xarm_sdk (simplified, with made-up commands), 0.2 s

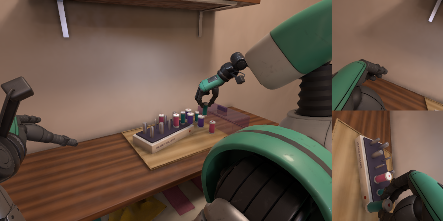R 509 -187 180, 24 -18 -95, 63 78 1, 14, tips 15 33 124, 23 62 125, 6 61 125, -10 41 57, -21 41 52. L 450 409 260, 49 -73 -48, -87 -43 -24, 96, tips 15 12 123, 21 -106 124, 4 -106 125, -13 -107 122, -28 -104 102. Base. Camera -8 452 452, 73 -59 -35, -63 -78 -1
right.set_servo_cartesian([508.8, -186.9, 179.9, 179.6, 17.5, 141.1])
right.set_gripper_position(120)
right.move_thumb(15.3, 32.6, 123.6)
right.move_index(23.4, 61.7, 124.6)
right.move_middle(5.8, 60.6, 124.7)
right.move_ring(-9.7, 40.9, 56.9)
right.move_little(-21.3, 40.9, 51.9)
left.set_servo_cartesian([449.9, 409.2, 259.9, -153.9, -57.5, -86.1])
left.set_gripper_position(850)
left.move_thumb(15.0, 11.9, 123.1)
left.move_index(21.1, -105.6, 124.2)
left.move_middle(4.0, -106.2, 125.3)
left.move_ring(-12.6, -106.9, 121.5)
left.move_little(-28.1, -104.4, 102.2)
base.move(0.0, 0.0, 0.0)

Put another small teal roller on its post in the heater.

right.set_servo_cartesian([540.1, -142.9, 193.4, 179.1, 16.5, 138.9])
right.set_gripper_position(0)
right.move_thumb(16.2, 42.9, 120.2)
right.move_index(22.7, 56.7, 123.3)
right.move_middle(5.6, 55.3, 122.7)
right.move_ring(-10.5, 41.6, 56.4)
right.move_little(-21.3, 41.6, 51.3)
left.set_servo_cartesian([449.8, 409.3, 260.0, -153.8, -57.5, -86.2])
base.move(-0.1, 0.0, 0.0)
